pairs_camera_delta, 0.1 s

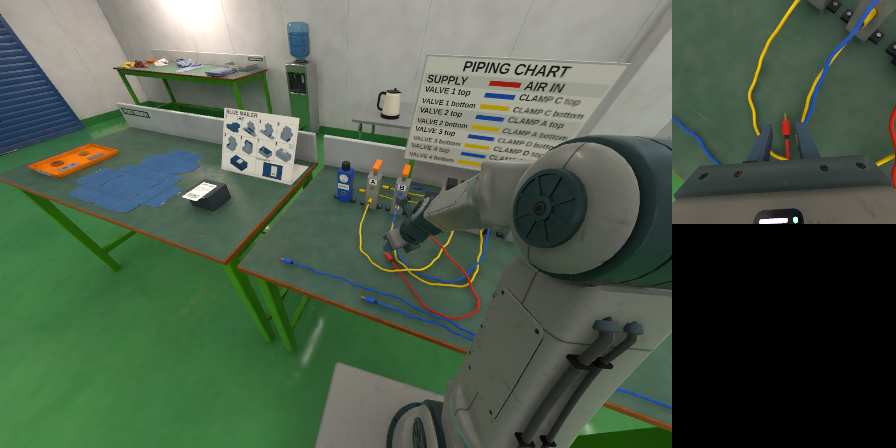R 178 70 709, -18 39 90, 91 -29 30, 32. Base. Camera 607, 0 -73 -69

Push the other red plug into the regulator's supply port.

position x=+0 y=+0 z=+0 rotation rx=-0.2 ry=+0.0 rz=+0.0 | base forward=+0 left=+0 turn_left=+0.0
